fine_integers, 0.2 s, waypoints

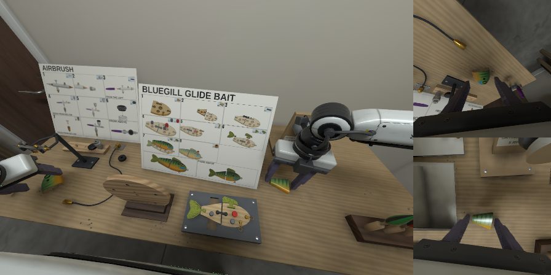R 396 -213 21, -1 0 -100, -20 -98 0, 73. L 293 556 52, 36 40 -84, -74 68 0, 73. Base. Head 7 46. Camera 150 10 459, 69 8 -72, 12 -99 0
39555,-21283,2104,31218,-3199,-100,7286,29289,55645,5214,-10436,23841,3117,7267,0,0,0,1213,8032

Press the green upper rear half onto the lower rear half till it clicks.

39577,-21292,1635,31228,-3204,-77,7286,29212,55559,5283,-10437,23840,3116,7267,24,-1,1,1191,8039
